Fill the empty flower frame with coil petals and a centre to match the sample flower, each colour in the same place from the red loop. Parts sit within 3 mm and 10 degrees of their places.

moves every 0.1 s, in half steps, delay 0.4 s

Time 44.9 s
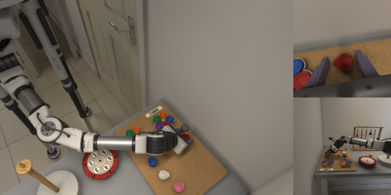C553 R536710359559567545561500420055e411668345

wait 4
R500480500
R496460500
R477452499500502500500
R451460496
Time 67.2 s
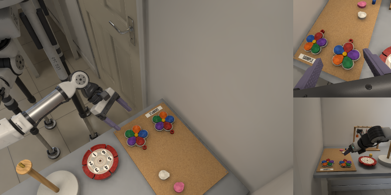C553 R472684365565569469457499410085e365648324

hold
hold
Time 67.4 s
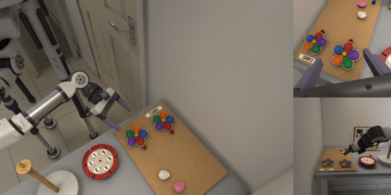C553 R472684365565569469457500410085e365648324

done
